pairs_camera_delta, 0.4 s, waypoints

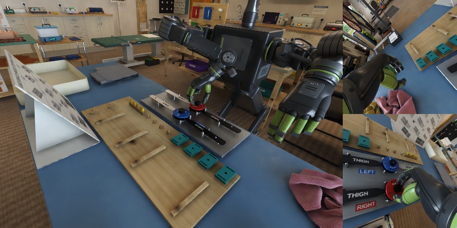R 123 -57 785, -4 83 55, -99 3 -13, 32, tips 15 23 124, 24 70 125, 6 71 125, -10 40 66, -22 39 60. L 267 47 421, -4 84 54, 75 -33 57, 25, tips 15 -27 124, 24 -67 125, 6 -67 125, -10 -40 66, -21 -39 60. Base. Camera 440, 4 -84 -55

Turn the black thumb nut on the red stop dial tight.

R: position x=-1 y=+1 z=+1 rotation rx=+2.4 ry=-43.0 rz=-28.0 grip=-6 thumb thumb_x=+0 thumb_y=+5 thumb_z=+0 index index_x=+0 index_y=-4 index_z=+0 middle middle_x=+0 middle_y=-5 middle_z=+0 ring ring_x=+0 ring_y=+0 ring_z=+0 little little_x=+0 little_y=+0 little_z=+0 | L: position x=+1 y=+0 z=+0 rotation rx=+0.0 ry=+0.0 rz=-0.1 grip=+1 thumb thumb_x=+0 thumb_y=+0 thumb_z=+0 index index_x=+0 index_y=+0 index_z=-1 middle middle_x=+0 middle_y=+0 middle_z=+0 ring ring_x=+0 ring_y=+1 ring_z=+0 little little_x=+1 little_y=+0 little_z=+0 | base forward=+0 left=+0 turn_left=+0.0
